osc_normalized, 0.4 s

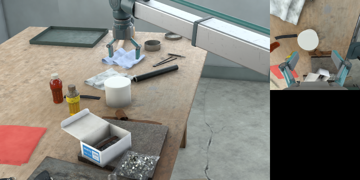R 860 -503 203, 1 0 -100, -100 0 -1, 96. Camera 419 858 780, 25 -86 -45, -96 -26 -4

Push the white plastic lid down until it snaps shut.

done
